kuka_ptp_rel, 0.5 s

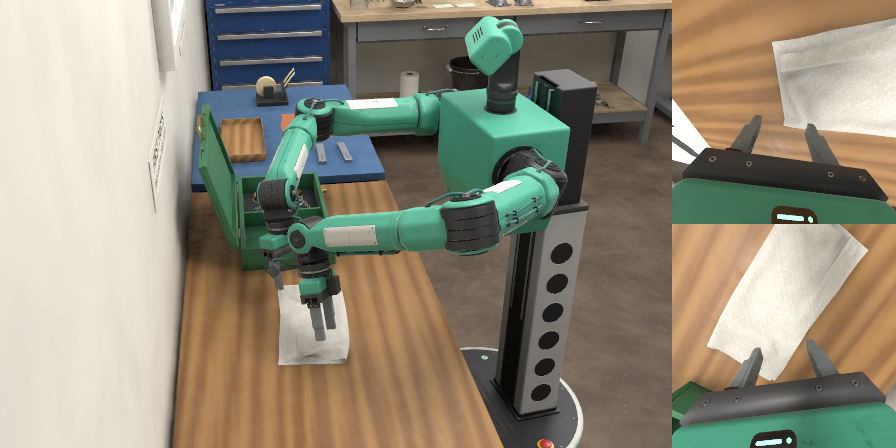R joints 94 2 -99 69 -73 74 -59, 626 129 78, -8 21 -97, 84 54 5, 65. L joints 110 44 -122 99 -89 89 21, 594 340 73, -6 36 -93, -51 -81 -28, 65. Torso joints 578. Base. Camera 912 1648 1064, -22 -85 -48, -97 26 -1

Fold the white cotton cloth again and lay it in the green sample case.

R: PTP_REL {A1 -0.24, A2 -4.62, A3 0.33, A4 -6.06, A5 -0.31, A6 3.76, A7 -12.40}
L: PTP_REL {A1 2.87, A2 2.40, A3 -2.77, A4 10.48, A5 -10.74, A6 -3.74, A7 -25.96}
